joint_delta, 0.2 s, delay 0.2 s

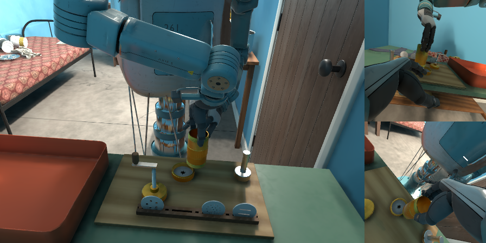R joints 86 16 -101 79 114 -82 -108, 402 -58 138, 10 -2 -100, -97 23 -10, 46, tips 15 17 124, 22 78 125, 4 78 126. L joints -20 20 -34 113 49 -16 10, 267 -22 58, 0 -85 -53, -98 9 -15, 74, tips 15 -2 125, 21 -91 126, 4 -92 125. Torso joints 339. Base. Camera 881 -296 490, -80 32 -51, 35 93 3

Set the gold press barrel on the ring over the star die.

R529453452522416367174485t502526494i498482496m501490497 L500500500500500500500501t500500500i500500500m500500500 B500500500
